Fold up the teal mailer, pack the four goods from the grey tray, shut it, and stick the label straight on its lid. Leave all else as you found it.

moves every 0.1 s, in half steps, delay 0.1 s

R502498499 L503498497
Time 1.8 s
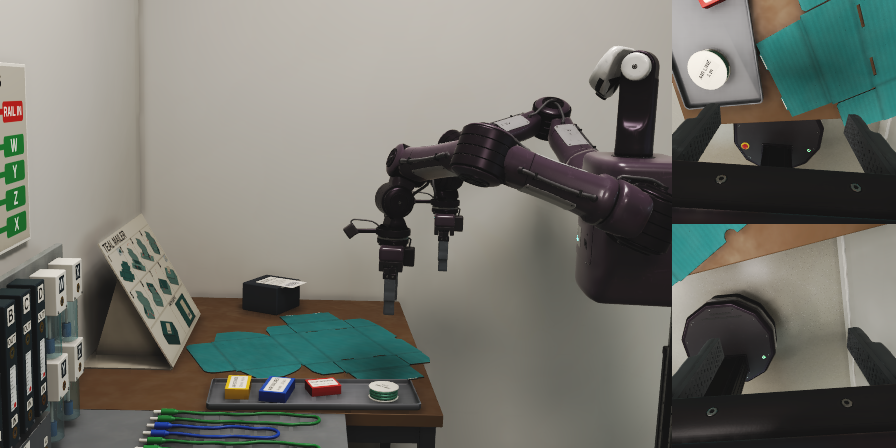C509 R566603746500600500512500599110e634512771 L529607661500600500512500599110e562523595

R502496499 L503496497
R503488497e494488498 L502488499e498492506
R503476497e492476498 L502478499e498480506
R503466497e492466498 L503468497e498470506
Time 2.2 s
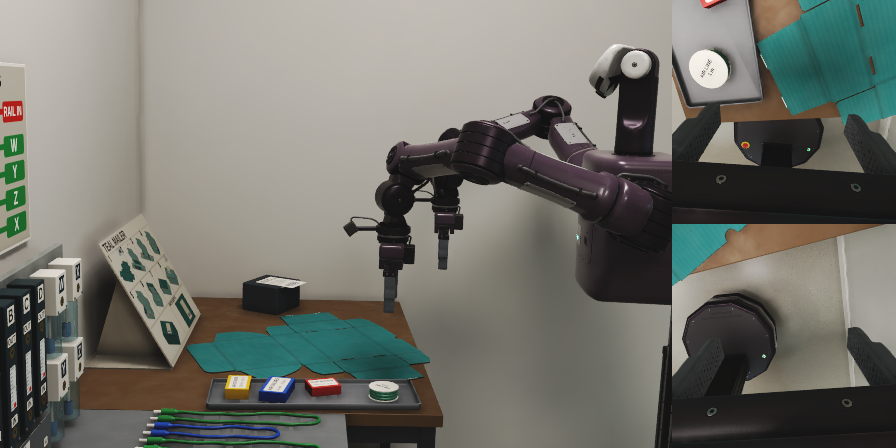C509 R566601746500600500512500599110e634511771 L529605661500600500512500599110e562522595

R502458499e492460498 L503460497e501462504
R501450498e495454496 L501450498e501458504
R502446499e497452495 L501446498e501456504
R503452497e495456496 L503454497e501458504
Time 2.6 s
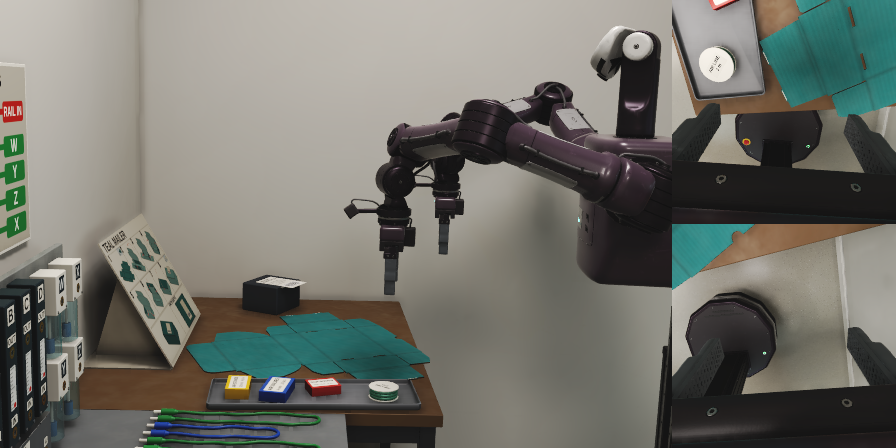C509 R566591746500600500512500599110e634503771 L529595661500600500512500599110e562513595

R503460497e492458498 L503460497e498462506
R502460499e492458498 L502460499e498462506
R502458499e494458498 L502458499e498462506
R503456497e494458498 L503458497e499462504
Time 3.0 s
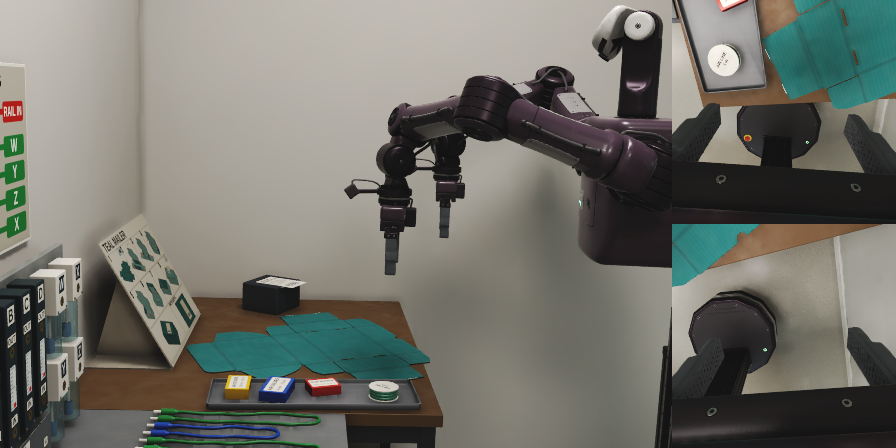C509 R566580746500600500512500599110e634491771 L529584661500600500512500599110e562502595

R503456497e495456496 L503456497e499460504
R503460497e492458498 L503460497e499462504
R502460499e492458498 L503460497e498462506
R502458499e492456498 L503460497e500460506
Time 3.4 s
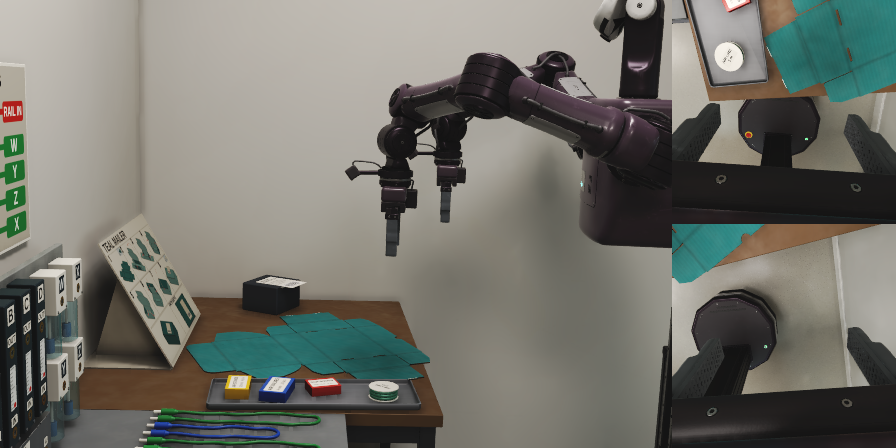C509 R566571746500600500512500599110e634482771 L529575661500600500512500599110e562492595

R502454499e495456496 L502456499e500460506
R503456497e495458496 L502456499e500462506
R503462497e492460498 L503462497e498466506
R503460497e492458498 L503460497e499464504
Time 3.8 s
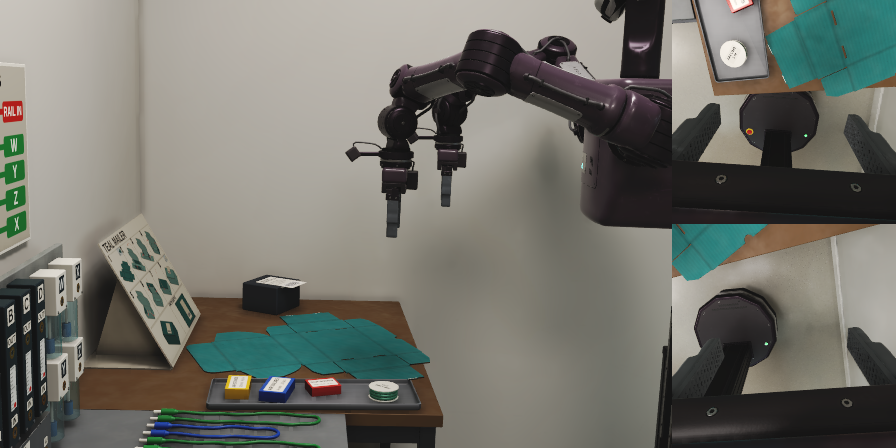C509 R567562746500600500512500599110e635473770 L529566661500600500512500599110e562483595

R503460497e492458498 L501460496e498462506
R503456497e492458498 L501458496e500460506
R502458499e492458498 L503460497e500462506
R502466499e492460498 L505466497e498466506
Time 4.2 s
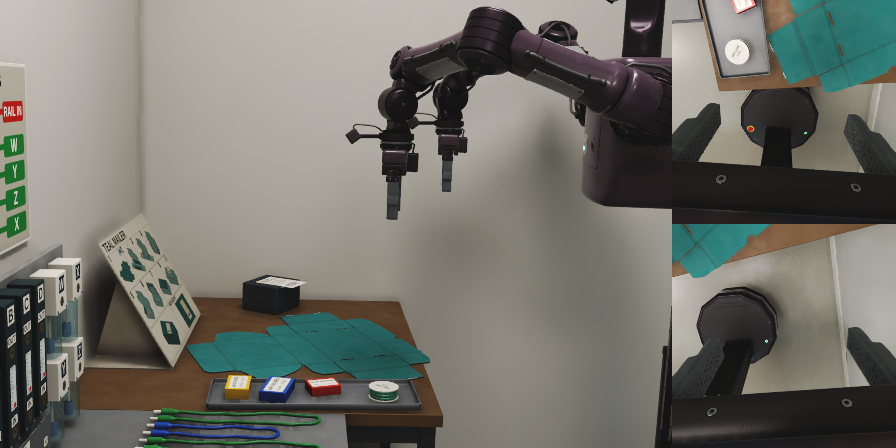C509 R566553746500600500512500599110e635464771 L529557661500600500512500599110e562474595

R503476497e490466499 L503476497e496474505
R503486497 L501488496e498486506
L501496498
hold
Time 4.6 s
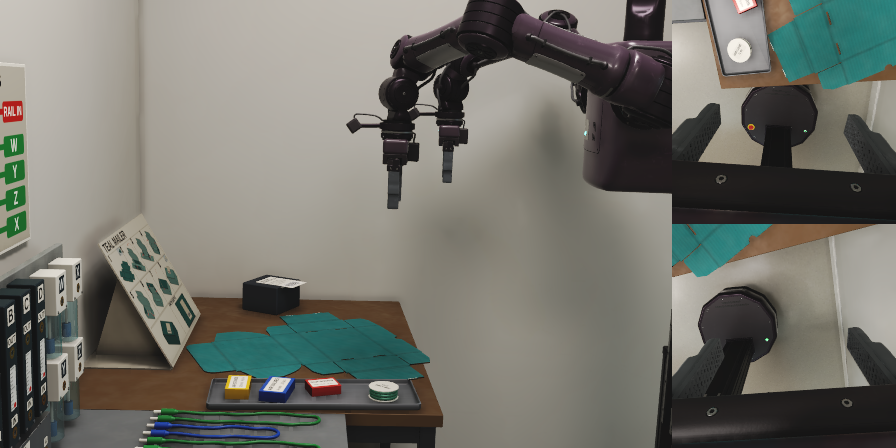C509 R567550746500600500512500599110e634459771 L529554661500600500512500599110e561470595

hold
hold
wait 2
L504502499502502501500
L508508502502504499500
